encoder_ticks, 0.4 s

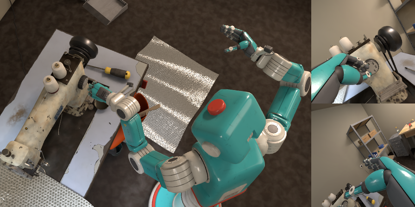R joints 84 57 -20 133 -114 68 -48, 323 -97 1211, 37 93 3, 93 -37 1, 63, tips 10 -8 81, 14 69 82, 3 70 83, -8 70 80, -19 69 68. L joints 33 13 7 120 -15 -78 37, 435 267 960, 63 11 -77, -54 -65 -54, 4, tips 10 -24 82, 14 -38 83, 3 -38 83, -8 -39 81, -19 -40 72. Torso joints 292. Camera -79 338 2007, 34 -20 -92, -39 -92 6
3007,2695,1816,3558,747,2816,1501,63,10,-8,81,14,69,82,3,70,83,-8,70,80,-19,69,68,2429,2192,2128,3411,1878,1156,2473,4,10,-24,82,14,-38,83,3,-38,83,-8,-39,81,-19,-40,72,292

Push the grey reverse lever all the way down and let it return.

3007,2695,1816,3558,747,2816,1501,63,10,-8,81,14,69,82,3,70,83,-8,70,80,-19,69,68,2367,2194,2089,3297,1876,1274,2460,4,10,-24,82,14,-38,82,3,-38,83,-8,-39,81,-19,-40,72,292
